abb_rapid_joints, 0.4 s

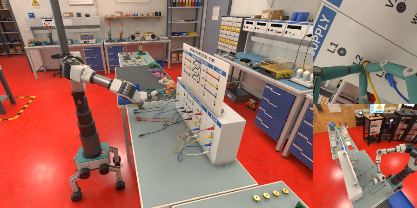R joints 76 34 -124 91 -29 -74 -48, 766 -137 971, 100 -6 -4, -4 1 -100, 4, tips 0 -9 198, 7 3 197, -8 1 197. Torso joints 392. Base. Camera 248 -1415 1619, 24 85 -48, 96 -28 -1
MoveAbsJ [75.6,33.8,-123.6,90.8,-28.9,-74.3,-47.8], vmax, fine, tool0;
g_MoveTo 4.0;
Set_thumb [0.0,-9.2,198.1];
Set_index [7.4,2.6,196.8];
Set_middle [-8.1,1.1,196.7];
Set_torso [391.5];
Set_base [0.0,0.0,0.0];

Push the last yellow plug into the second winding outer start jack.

MoveAbsJ [77.5,38.7,-122.7,104.7,-24.3,-78.0,-55.0], vmax, fine, tool0;
g_MoveTo 34.6;
Set_thumb [0.0,-23.2,199.5];
Set_index [20.1,12.1,199.6];
Set_middle [-20.6,12.6,199.7];
Set_torso [393.5];
Set_base [0.5,0.0,0.0];
